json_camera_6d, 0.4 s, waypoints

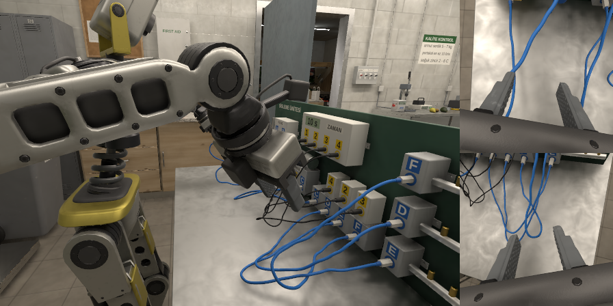R 78 63 357, 46 68 58, 60 24 -76, 45. L -42 -63 1132, 59 78 22, -3 29 -96, 57. Base. Camera 445, 1 -96 -29
{"right": {"position": [0.078, 0.063, 0.357], "rotation": [0.652, -0.698, 0.296, 0.601, 0.239, -0.763], "gripper": 0.045}, "left": {"position": [-0.042, -0.063, 1.132], "rotation": [0.810, -0.555, -0.189, -0.026, 0.288, -0.957], "gripper": 0.057}, "base": [0.000, 0.000, 0.000]}

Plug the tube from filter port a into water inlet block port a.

{"right": {"position": [0.077, 0.062, 0.356], "rotation": [0.657, -0.696, 0.290, 0.594, 0.240, -0.768], "gripper": 0.045}, "left": {"position": [-0.064, -0.100, 1.102], "rotation": [0.807, -0.525, -0.270, -0.135, 0.281, -0.950], "gripper": 0.057}, "base": [0.000, 0.000, 0.000]}
